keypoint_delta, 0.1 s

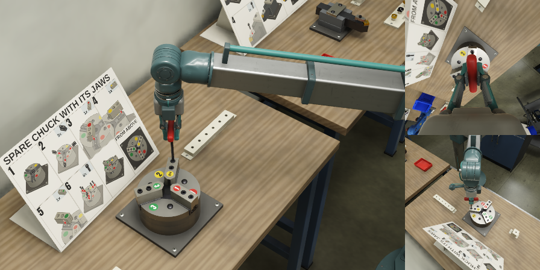R -87 1156 1127, 0 100 0, 100 0 0, 14. Base. Camera 1390, 0 72 70, 100 1 0

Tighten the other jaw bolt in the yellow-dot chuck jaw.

R500501501518499486482499510
